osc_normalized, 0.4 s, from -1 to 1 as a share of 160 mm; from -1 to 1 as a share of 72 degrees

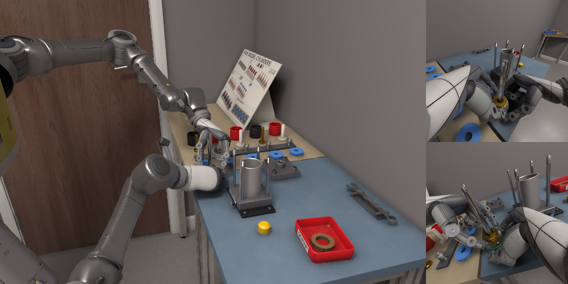R 619 51 16, 31 75 -58, 92 -38 0, 26, tips 14 20 134, 17 78 135, 7 48 68, -11 47 60. L 624 59 49, -32 -52 -79, -86 51 0, 26, tips 14 -21 134, 16 -80 135, 7 -47 78, -11 -43 69. Base. Camera 444 -740 500, 21 89 -42, 97 -24 -2

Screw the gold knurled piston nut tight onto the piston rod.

[0.001, -0.001, -0.001, 0.000, 0.000, 0.000, 0.78, 0.000, 0.000, 0.000, 0.000, 0.000, 0.000, 0.000, 0.000, 0.000, 0.000, 0.000, 0.000, -0.019, -0.008, 0.007, -0.007, 0.001, 0.158, 0.50, 0.000, 0.000, 0.000, 0.000, 0.000, 0.000, 0.003, -0.001, 0.007, 0.000, 0.004, 0.006, 0.000, 0.000, 0.000]
